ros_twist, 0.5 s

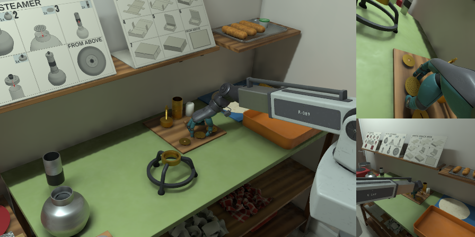R 686 -151 825, 1 1 -100, 79 61 2, 52, tips 15 14 122, 23 82 122, 6 80 123, -9 31 79, -18 32 71. Base. Camera 21 998 1709, 48 -71 -52, -82 -58 3

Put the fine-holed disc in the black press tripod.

twist: {linear: {x: 0.001, y: 0.000, z: -0.001}, angular: {x: 0.00, y: 0.00, z: 0.00}}
gripper: {position: 0.031}
thumb: {thumb_x: 0.000, thumb_y: 0.002, thumb_z: 0.000}
index: {index_x: 0.000, index_y: -0.010, index_z: 0.002}
middle: {middle_x: 0.000, middle_y: -0.009, middle_z: 0.000}
ring: {ring_x: 0.000, ring_y: 0.000, ring_z: 0.000}
little: {little_x: 0.000, little_y: 0.000, little_z: 0.000}
cmd_vel: {linear: {x: 0.000, y: 0.000}, angular: {z: 0.000}}
